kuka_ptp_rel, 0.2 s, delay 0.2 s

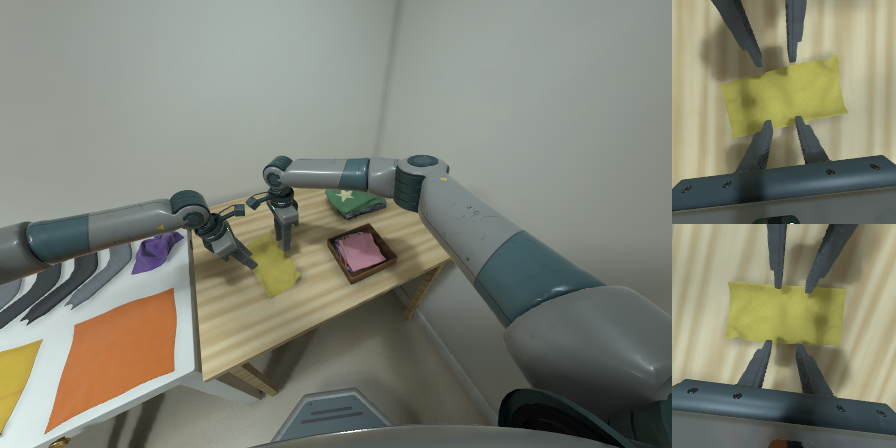R joints 81 3 -94 72 89 -77 -47, 620 116 72, -8 14 -99, 89 45 0, 42. L joints 76 52 -92 112 -103 66 -1, 569 219 61, 11 -23 -97, -89 -46 1, 40. Torso joints 733. Base. Camera 136 -7 658, 68 -8 -73, -11 -99 0

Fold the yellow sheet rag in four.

R: PTP_REL {A1 -0.29, A2 -0.27, A3 0.06, A4 -0.43, A5 0.03, A6 0.13, A7 -1.13}
L: PTP_REL {A1 -1.05, A2 -0.53, A3 -0.08, A4 -0.71, A5 -1.12, A6 -0.81, A7 0.99}
